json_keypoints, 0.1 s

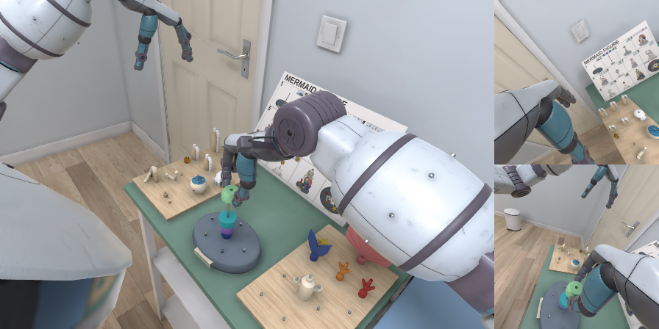R 561 185 182, -19 7 -98, 31 95 1, 20, tips 22 29 153, 23 83 155, 9 55 79. L 636 563 329, 0 0 -100, -100 0 0, 119, tips 21 14 152, 30 -130 154, 6 -130 154. Camera 239 -167 609, 57 56 -60, 74 -67 8
{"right": {"points": [583.7, 176.4, 299.3, 555.0, 166.0, 181.5, 567.7, 204.2, 181.9], "thumb": [21.5, 28.6, 153.0], "index": [23.0, 83.0, 154.8], "middle": [8.8, 55.5, 78.5]}, "left": {"points": [636.6, 562.7, 449.2, 566.9, 562.7, 329.3, 705.9, 562.8, 329.1], "thumb": [21.5, 13.7, 151.9], "index": [29.9, -129.7, 153.6], "middle": [5.8, -130.2, 154.5]}}

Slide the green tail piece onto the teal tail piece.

{"right": {"points": [582.4, 180.0, 297.2, 556.3, 177.3, 179.4, 564.3, 201.3, 179.8], "thumb": [22.4, 39.5, 151.0], "index": [24.1, 72.7, 152.6], "middle": [8.8, 55.5, 78.4]}, "left": {"points": [636.5, 562.0, 449.8, 566.9, 561.9, 329.8, 705.9, 562.0, 329.7]}}
